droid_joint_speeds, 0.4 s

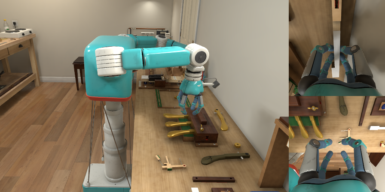R joints 88 107 -80 103 -72 92 -30, 363 -525 1069, -1 0 -100, -70 -71 0, 36, tips 0 -25 123, 25 0 123, 0 24 123, -24 0 123. L joints 77 50 -81 60 -92 65 72, 635 343 876, 24 0 -97, 68 71 17, 17, tips 0 15 122, 16 0 122, 0 -16 123, -15 0 122. Torso joints 434. Base. Camera 181 -1276 1460, 1 91 -41, 100 0 2

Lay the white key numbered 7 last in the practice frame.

[0.00, 0.00, 0.00, 0.00, 0.00, 0.00, 0.00, 0.72, 0.000, 0.000, 0.000, 0.000, 0.000, 0.000, 0.000, 0.000, 0.000, 0.000, 0.000, 0.000, 0.09, -0.26, -0.02, -0.09, 0.02, 0.16, 0.16, 0.99, 0.000, -0.015, -0.008, -0.021, -0.003, -0.017, 0.003, 0.023, -0.018, 0.022, -0.001, -0.014, 0.000, 0.000, 0.000, 0.000]
